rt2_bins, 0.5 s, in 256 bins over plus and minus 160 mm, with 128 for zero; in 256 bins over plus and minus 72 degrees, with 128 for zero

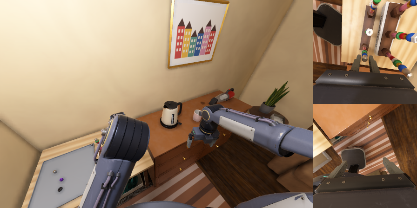R 364 -254 1063, 0 0 -100, 0 -100 0, 110. L 456 169 960, 1 0 -100, 87 50 1, 25. Base. Camera 60 -6 1568, 80 -4 -60, -5 -100 0

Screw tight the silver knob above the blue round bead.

0 128 128 128 128 128 128 0 128 128 128 128 128 129 255 128 128 128
